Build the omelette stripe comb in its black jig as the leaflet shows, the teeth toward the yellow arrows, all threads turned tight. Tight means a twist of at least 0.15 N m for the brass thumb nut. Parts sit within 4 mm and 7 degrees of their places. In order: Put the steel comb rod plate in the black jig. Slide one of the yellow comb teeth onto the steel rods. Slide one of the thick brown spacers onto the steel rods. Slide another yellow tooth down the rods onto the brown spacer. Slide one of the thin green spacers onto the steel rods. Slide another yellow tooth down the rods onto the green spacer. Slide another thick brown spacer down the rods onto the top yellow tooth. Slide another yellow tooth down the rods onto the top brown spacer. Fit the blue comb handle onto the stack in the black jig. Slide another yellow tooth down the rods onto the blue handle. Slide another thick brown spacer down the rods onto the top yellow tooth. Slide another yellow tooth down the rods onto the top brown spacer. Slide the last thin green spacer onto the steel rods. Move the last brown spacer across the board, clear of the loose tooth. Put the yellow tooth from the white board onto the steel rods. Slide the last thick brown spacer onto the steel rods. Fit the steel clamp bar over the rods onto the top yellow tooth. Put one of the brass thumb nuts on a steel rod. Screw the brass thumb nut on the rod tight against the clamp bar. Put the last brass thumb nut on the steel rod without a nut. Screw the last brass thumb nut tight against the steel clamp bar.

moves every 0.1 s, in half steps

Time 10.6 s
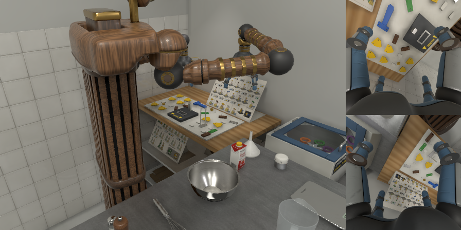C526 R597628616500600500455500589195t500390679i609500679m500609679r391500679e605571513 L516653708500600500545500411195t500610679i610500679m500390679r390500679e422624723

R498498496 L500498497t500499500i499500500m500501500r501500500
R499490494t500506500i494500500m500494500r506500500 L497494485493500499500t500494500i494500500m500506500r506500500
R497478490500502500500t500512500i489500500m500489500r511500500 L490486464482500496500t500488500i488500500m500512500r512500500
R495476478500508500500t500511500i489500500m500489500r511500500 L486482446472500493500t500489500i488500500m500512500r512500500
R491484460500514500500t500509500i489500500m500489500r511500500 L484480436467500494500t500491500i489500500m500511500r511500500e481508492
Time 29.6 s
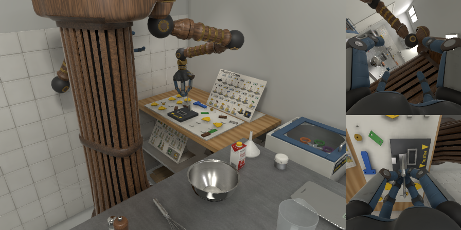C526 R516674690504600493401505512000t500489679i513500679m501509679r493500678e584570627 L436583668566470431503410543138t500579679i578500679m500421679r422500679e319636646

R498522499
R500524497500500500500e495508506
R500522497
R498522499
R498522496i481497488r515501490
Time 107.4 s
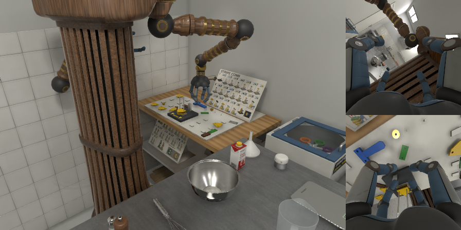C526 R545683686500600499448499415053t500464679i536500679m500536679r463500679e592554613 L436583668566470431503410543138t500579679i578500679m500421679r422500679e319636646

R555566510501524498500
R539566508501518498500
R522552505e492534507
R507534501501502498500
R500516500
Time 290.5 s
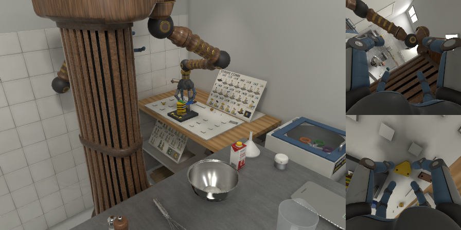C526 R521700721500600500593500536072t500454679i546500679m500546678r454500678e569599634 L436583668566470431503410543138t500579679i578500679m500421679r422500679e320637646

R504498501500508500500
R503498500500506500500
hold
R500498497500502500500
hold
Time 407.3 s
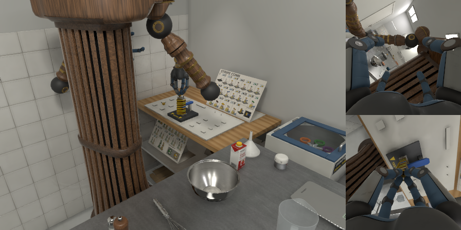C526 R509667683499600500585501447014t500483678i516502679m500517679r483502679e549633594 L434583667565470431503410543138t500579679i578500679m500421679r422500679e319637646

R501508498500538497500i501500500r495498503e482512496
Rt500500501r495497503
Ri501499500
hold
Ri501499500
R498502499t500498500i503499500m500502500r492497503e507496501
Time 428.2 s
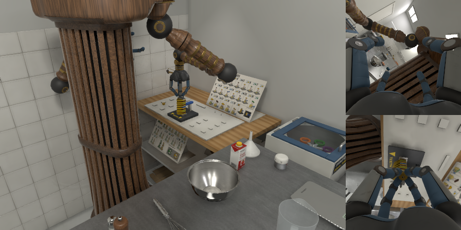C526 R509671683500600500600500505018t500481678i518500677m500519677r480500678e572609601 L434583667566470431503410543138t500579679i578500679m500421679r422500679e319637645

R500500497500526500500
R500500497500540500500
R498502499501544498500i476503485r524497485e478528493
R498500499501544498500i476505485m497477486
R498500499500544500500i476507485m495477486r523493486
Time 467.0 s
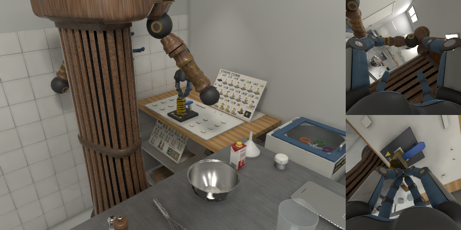C526 R515668675500600500575500434015t500483678i517500679m500517679r484499679e548634583 L435583667566470431503410543138t500579679i578500679m500421679r422500679e319637646

R498484499500482500500t500499501i500500499m500497499r499496500e543470511
R501488498500440500500t500502500i499500500m500499500r501502500e565448511
R500496497500408500500m500500501r501504500e577432512
R501498496502398501500r501504500
R501498496502396501500
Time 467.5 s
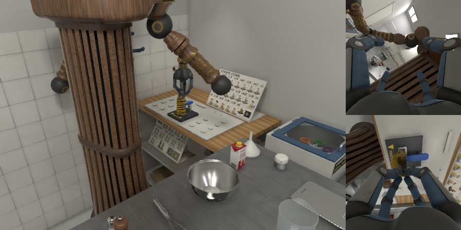C526 R515666675500600500599500488014t500483679i517500679m500516679r483499679e564620587 L435583667566469431503410543138t500579679i578500679m500421679r422500679e319637645

R500498497500396500500e565424521
R498498499499398502500
R498498499499398502500e553424524
R500498500500398503500
R500498497500398503500
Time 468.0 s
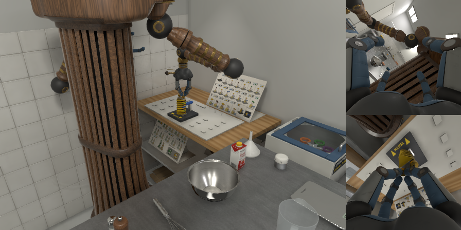C526 R515666675500600500563500577014t500483679i516500679m500516679r483500679e580599594 L435583667566469431503410543138t500579679i578500679m500421679r422500679e319637645

R500498497502398501500e536424528
R500498497500396500500
R498498499500396500500
R498500499499398502500
R498498499499398502500e520428533
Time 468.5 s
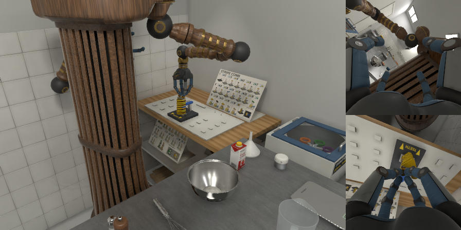C526 R515666675500600500470500595014t500483679i516500679m500516679r483500679e588579603 L435583667566469431503410543138t500579679i578500679m500421679r422500679e319637645

R500498497502398501500
R500498497502398501500
R498498499500396500500
R498498499500396500500e503432541
R498498499500398500500
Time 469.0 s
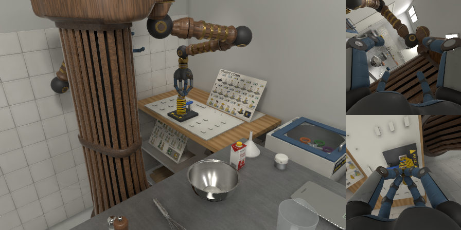C526 R515666675500600500403500526014t500483679i516500679m500516679r483500679e590560613 L435583667566470431503410543138t500579679i578500679m500421679r422500679e319637645

R500498497500398500500
R500498497500398500500
R498498499500398500500e492440539
R498498499500396500500
R498498499500396500500
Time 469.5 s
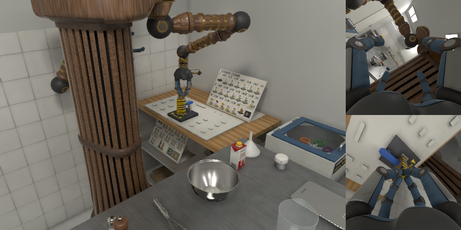C526 R515666675500600500426500433014t500483679i516500679m500516679r483500679e589544623 L435583667566470431503410543138t500579679i578500679m500421679r422500679e318637645

R500500497500398500500e486440537
R500504497499418502500
R498514499499458502500
R498520499500510500500
R500512497500562500500
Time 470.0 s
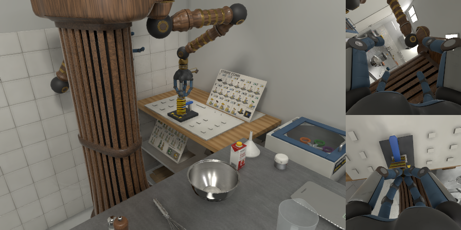C526 R515667675500600499473499404013t500483679i516500679m500516679r483500679e586537629 L434583667566469431503410543138t500579679i578500679m500421679r422500679e318636645

R500510497502592501500
R498510499502602501500t500501500m499501501
R500508500500604500500i501502501
R500508500500606500500i502503501e508566461
R498508499501606498500t500501499m500502501
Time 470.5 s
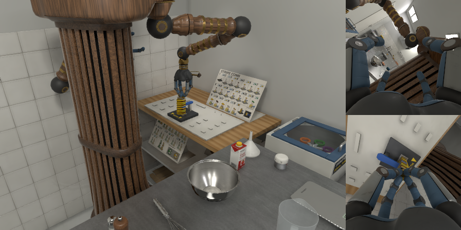C526 R515668675499600499409499458013t500483679i516498678m500515678r483500679e590553618 L435583667566470431503410543138t500579679i578500679m500421679r422500679e319637645

R498508499501604498500i502503501
R498508499500604500500
R498508499500604500500i502504501
R498508499501604498500i502504502m500503502e491572463
R498508499501604498500e487572464
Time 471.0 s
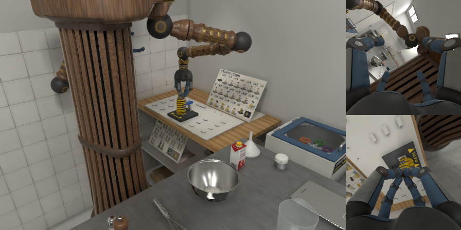C526 R515668675500600500420500561012t500483679i516499678m500515678r483500679e589571607 L435583667566470431503410543138t500579679i578500679m500421679r422500679e319637645

R498508499500604500500i503504502m500504502e484574462
R498508499500604500500e480574464
R498508499500604500500m500504503r501500500
R498506499498604499500m500505503
R498506499498606499500
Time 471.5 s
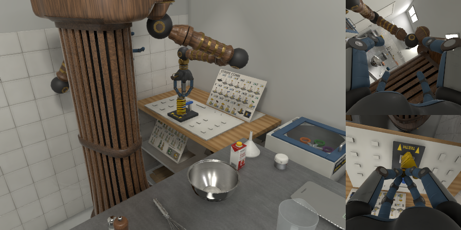C526 R515668675499600500506500600012t500483679i518503680m500515678r483500679e584591597 L435583667566470431503410543138t500579679i578500679m500421679r422500679e319637645

R498508499500606497500i499499499m500506503
R497506498500604500500t500501500i498498499e458574469
R498506499500604500500i498497499m500501500
R498506499500604500500i498497499m500497499
R497504500501604498500m500496498r501496500
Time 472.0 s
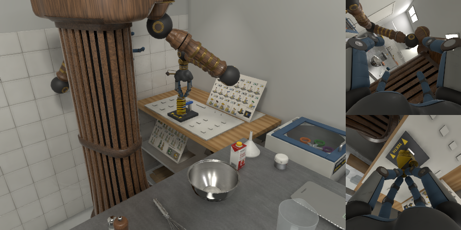C526 R515668675499600500586501551016t500484678i518500680m500520680r484504679e571612588 L435583667566470431503410543138t500579679i578500679m500421679r422500679e319637645

R497504500500584497500i497499499e448560485
R497506500498544499500i497500499r501495500
Rt500499501m500497499r501494500
R498506499501504498500i498501499m499497499
hold
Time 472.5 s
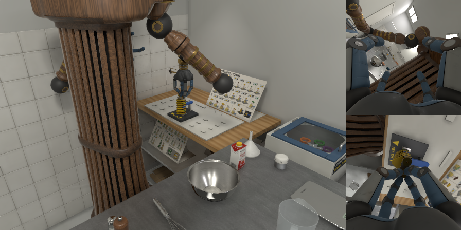C526 R515668675500600500599500515014t500484679i517498679m500518680r483503679e565619586 L435583667566470431503410543138t500579679i578500679m500421679r422500679e319637645

Rt500499500i498502499m499497498r501493499
R498500499500500500500t500498500
Ri498503499r501492499
Rt500499501
Rm500500501
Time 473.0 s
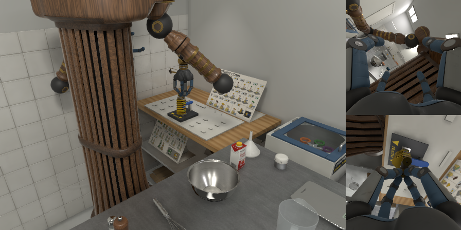C526 R515668675500600500599500515013t500483679i516500679m500515678r483499679e565619586 L435583667566470431503410543138t500579679i578500679m500421679r422500679e319637645

R498498499500500500500m500501501
Rr501497500
R500500497i500501500r500502500
R500500497i501499500m501501500r499504500
Rt500498499i504499500m501504500r497504500
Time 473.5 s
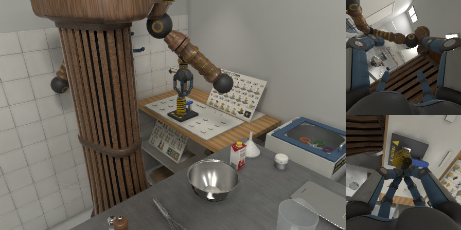C526 R515668675500600500599500515014t500483679i516501678m500516679r484498678e565619586 L434583667566470431503410543138t500579679i578500679m500421679r422500679e319637645

Rt500493499i510499500m501510500r491503500
Rt500492500m500511501r491502501
Ri507500501m500507500
hold
Rt500499500
R498500499
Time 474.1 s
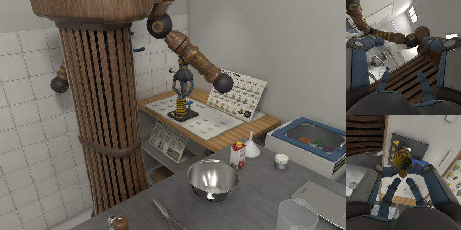C526 R515668675500600500599500515032t500475679i525500679m500526678r475500679e565619586 L435583667566470431503410543138t500579679i578500679m500421679r422500679e319637645

R498510499e506494499
R498518499500502500500t500503500i497500500m500498500r503500500e510490497
R498514499t500505500i495500500m500496500r505500500e508494499
Rt500505500i495500500r505500500e504498498
Rt500504500i495500500m500496501r505500500
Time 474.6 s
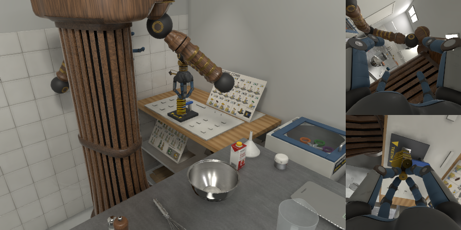C526 R515671675500600500599500514024t500479679i521500679m500523679r478500680e566618586 L435583667566470431503410543138t500579679i578500679m500421679r422500679e319637645

Ri497500500m500496500r500500499
Rt500505497i493500496m500494496r509500495
Rt500508495i488500493m500489493r514500492
R500502497t500508495e509490502
R500502497r514499493e515482504
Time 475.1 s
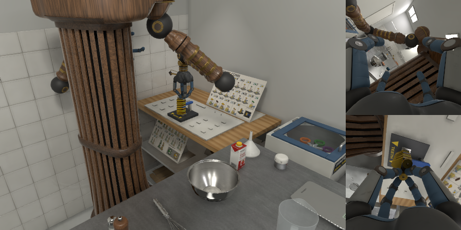C526 R515671675500600500599500514019t500481678i519500678m500520677r479501678e567617586 L435583667566470431503410543138t500579679i578500679m500421679r422500679e319637645

Rt500509495i486500492m500488493r516499491e510488503
Rt500512493i482500489m499484491r520499489
Rt500510495i484500491m499486493r518499491
Rt500511494m499486492r518499490
R498500499500504500500i483501491m500485492r519499490e503498500
R498500499500520500500i484501491m500486492e512486504
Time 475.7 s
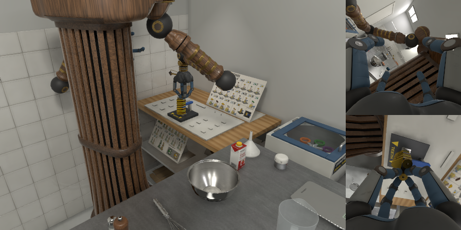C526 R515671675500600500599500513018t500482678i518500678m500520677r480501678e568615587 L435583667566470431503410543138t500579679i578500679m500421679r422500679e319636645

R500500497500536500500e524472509
R500500497501542498500t500510494e518478506
R498500499500544500500t500511494i482502490m497485492r519497490e498504499
R498500499502544501500t500513492i479503487m495483490r520496488
R498500499500544500500t500514491i476504485m494480488r523495486
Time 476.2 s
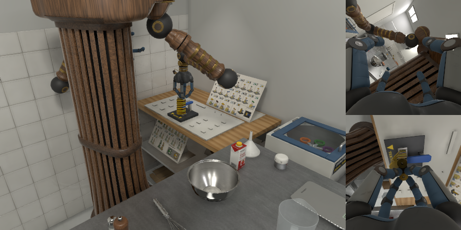C526 R515671675500600500597500475018t500482678i519498678m504520677r481502678e569614587 L435583667566470431503410543138t500579679i578500679m500421679r422500679e319637645

R498500499500546500500t500515491i475504484m494479488r524495486
R498500499500542500500t500516491i475505484m493478487r524495485e473528492
R498500499501526498500i474505484m492478487r524494485
Ri475506484m490478487
Rr525491485
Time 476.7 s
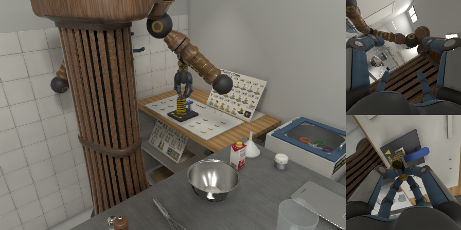C526 R515671675500600500586500449017t500483677i518497677m505519677r481504678e564620585 L435583667566470431503410543138t500579679i578500679m500421679r422500679e319636645

Ri476508485m489478487
R500500497500498500500t500512493i482504489m496483491r519493489
R500500497500484500500t500504498i493502497m497494497r507498497
R500500497500470500500t500499500i501500500m500501500r499500500
R500500497500464500500t500499500i501500500m500501500
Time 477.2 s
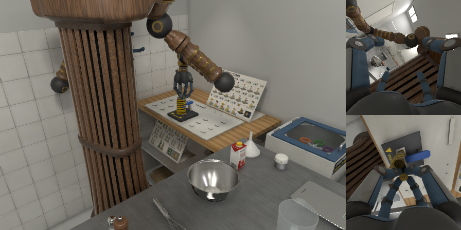C526 R515671675500600500593500463020t500481678i520498678m505521677r479503678e566618586 L434583667566470431503410543138t500579679i578500679m500421679r422500679e319636645

R500500500500464500500t500499499i501500499m500502499r498501499
R498500499500478500500t500498499i501500499r498501499
R500496497i502500499m500502499r498501499
R500482497t500498500m500502500e509490505
R502466497t500496500i503500500m500503500r497500500e517482508
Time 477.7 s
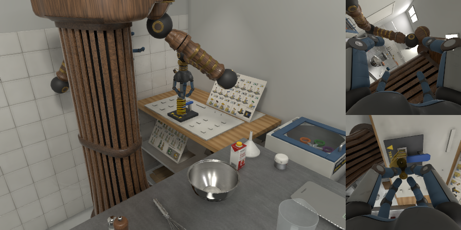C526 R515669675500600500597500476026t500478677i522498677m505524676r477504677e570614588 L435583667566470431503410543138t500579679i578500679m500421679r422500679e319636645

R509452489t500490501i510501501m498510502r491498501e534456509
R518444481t500484501i516502501m497516502r485497501e541442499
R531436471t500486501i515502501m496514502r486497501e534450479
R541430461t500491501i510501501m497508501e527460460
R547428456e523462452
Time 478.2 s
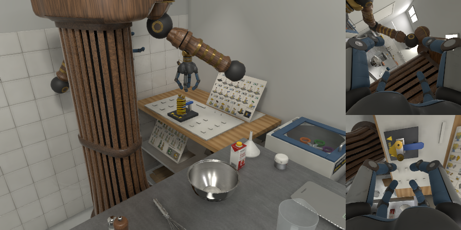C526 R522654669500600501597500476058t500461678i538500678m501539679r462501678e578601583 L435583667566469431503410543138t500579679i578500679m500421679r422500679e319637645

R547430456e523454452
R542436459e535428459
R534444466e542402469
R524460479e533416480
R514476486e520444488
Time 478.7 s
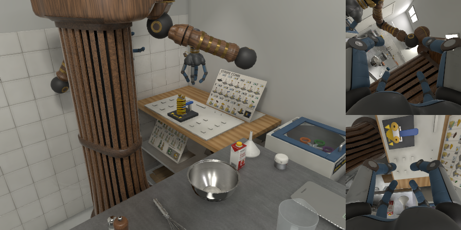C526 R533637659500600500597500476059t500460679i539500678m500539679r460500679e587582572 L435583667566470431503410543138t500579679i578500679m500421679r422500679e319636645

R507486491
R504492495
R500496497
hold
hold
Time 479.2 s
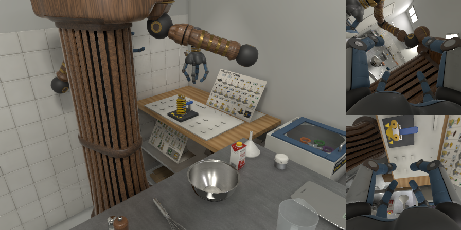C526 R534636658500600500597500476059t500460679i539500678m500539679r460500679e588578571 L435583667566470431503410543138t500579679i578500679m500421679r422500679e319637645

hold
hold
hold
hold
hold
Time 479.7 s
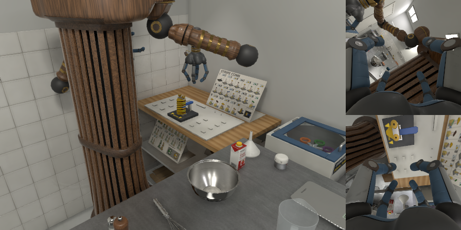C526 R534636658500600500597500476059t500460679i539500678m500539679r460500679e588578571 L435583667566470431503410543138t500579679i578500679m500421679r422500679e319637645

done
